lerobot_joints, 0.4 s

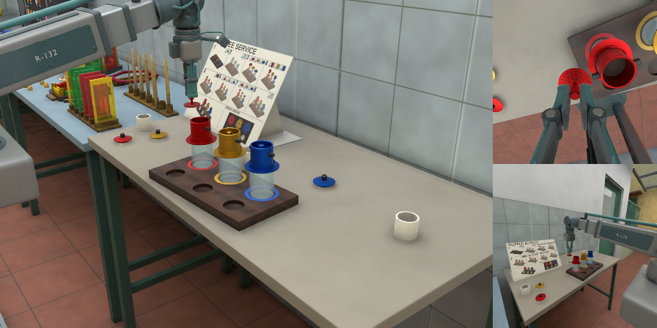R joints -4 101 50 50 0 -101 19, 599 41 204, 0 0 -100, -26 -97 0, 11. Torso joints 637. Base. Camera -68 -1116 585, 54 74 -41, 81 -59 -2
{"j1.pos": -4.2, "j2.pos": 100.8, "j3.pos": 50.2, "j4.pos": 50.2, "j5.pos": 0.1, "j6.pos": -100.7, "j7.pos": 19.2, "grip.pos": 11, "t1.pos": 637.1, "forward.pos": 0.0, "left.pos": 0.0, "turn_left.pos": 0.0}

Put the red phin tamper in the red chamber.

{"j1.pos": 2.0, "j2.pos": 100.5, "j3.pos": 42.1, "j4.pos": 42.1, "j5.pos": -0.3, "j6.pos": -100.7, "j7.pos": 12.9, "grip.pos": 7, "t1.pos": 637.1, "forward.pos": 0.0, "left.pos": 0.1, "turn_left.pos": 0.0}
